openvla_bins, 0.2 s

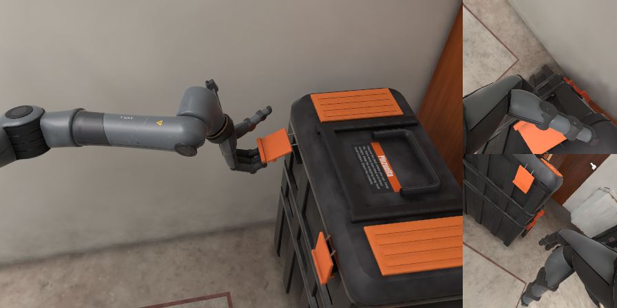R -38 387 688, -1 69 72, 98 -13 14, 96, tips 17 -13 122, 29 106 124, 6 107 125, -18 107 121. L 81 -6 1030, 94 12 32, 31 -68 -66, 50, tips 72 25 103, 23 -42 111, 6 -41 109, -12 -41 108. Camera 1268, 1 -69 -72

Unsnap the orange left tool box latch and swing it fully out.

128 128 128 128 128 128 255 128 128 128 128 128 128 128 128 128 128 128 128 125 125 124 127 131 123 130 128 128 128 128 129 128 128 128 128 128 127 128
